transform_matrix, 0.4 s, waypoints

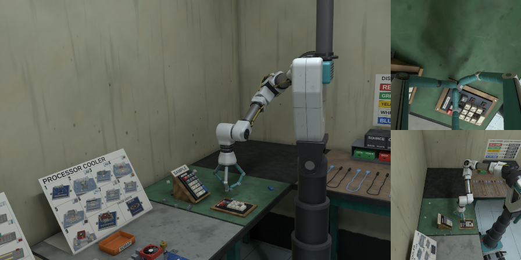R 393 -196 29, 0 0 -100, -96 29 0, 10, tips 0 -4 166, 13 7 168, -13 6 168. Base. Camera -156 1266 724, 42 -88 -24, -91 -42 -6
matrix: -0.291 -0.957 -0.002 0.393 -0.957 0.291 0.003 -0.196 -0.003 0.003 -1.000 0.029; gripper: 0.010; thumb: 0.000 -0.004 0.166; index: 0.013 0.007 0.168; middle: -0.013 0.006 0.168
base: 0.000 0.000 0.000

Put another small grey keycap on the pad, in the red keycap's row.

matrix: -0.791 -0.612 -0.001 0.389 -0.612 0.791 0.006 -0.182 -0.003 0.006 -1.000 0.029; gripper: 0.006; thumb: 0.000 -0.005 0.166; index: 0.011 0.006 0.166; middle: -0.010 0.006 0.166
